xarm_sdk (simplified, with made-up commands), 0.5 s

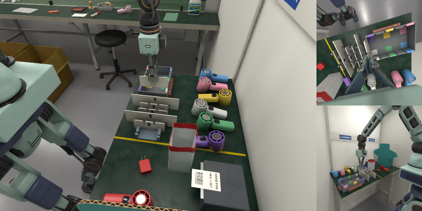R 426 273 936, 3 -1 -100, -1 100 -1, 2. Base. Camera 555 -301 1362, -14 70 -71, 98 18 -1
arm.set_servo_cartesian([426.3, 272.7, 935.9, -179.4, 2.0, -179.2])
arm.set_gripper_position(11)
base.move(0.0, 0.0, 0.0)

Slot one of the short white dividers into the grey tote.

arm.set_servo_cartesian([417.1, 396.1, 936.1, -179.9, 3.9, -179.3])
arm.set_gripper_position(0)
base.move(0.0, 0.1, 0.0)
